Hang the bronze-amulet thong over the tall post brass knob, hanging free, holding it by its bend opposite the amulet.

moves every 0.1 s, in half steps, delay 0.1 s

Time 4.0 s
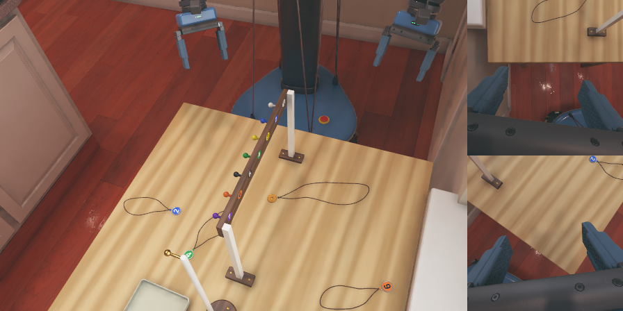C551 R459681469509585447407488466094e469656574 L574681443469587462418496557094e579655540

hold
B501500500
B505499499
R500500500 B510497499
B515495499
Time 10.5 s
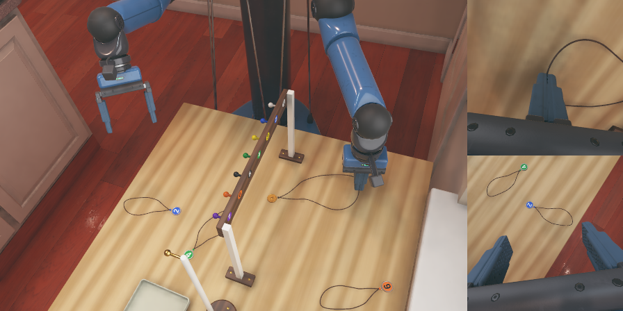C551 R416681419506585447405488470094e430656524 L546727397499600494402500517000e539654479

L442418503486512504500
L438414502486514504500
L437412500484516505500
L435410499483516507500
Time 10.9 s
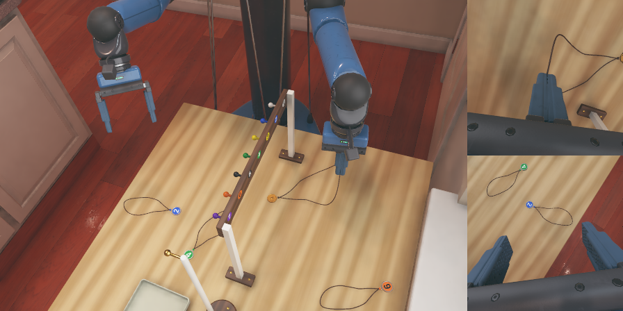C551 R416681420506585447405488470094e430656525 L533709398495598483404500528000e536656487

L435408499483516507500
L434406496480516508500
L436408497480516510500
L438412496480516510500
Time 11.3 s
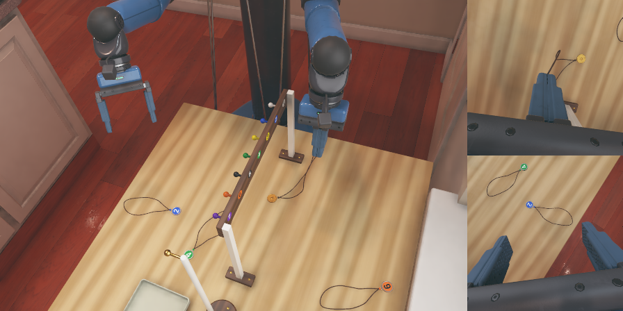C551 R416681420506585447405488470094e430656525 L518688397487594470408500539000e534656491

L442414491480516510500
L449414487482514511500
L461416485481512513500
L479414476479512512500
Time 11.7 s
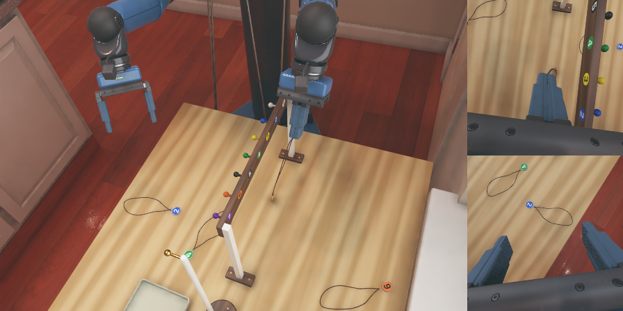C551 R416681420506585447405488470094e430656525 L507670395476587458413500549000e533656489

L497408465479512512500
L511406455481510513500
L516406446483510513500
L511404443483508513500
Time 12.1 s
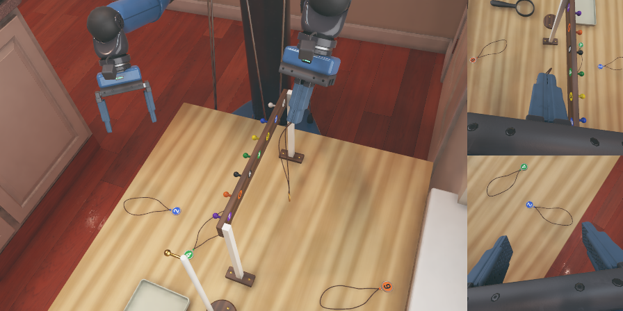C551 R416681420506585447405488470094e430656525 L508649385465578448417500556000e534653478

L500402445483508511500
L485402451486508510500
L474402453486508510500
L465402459488506511500
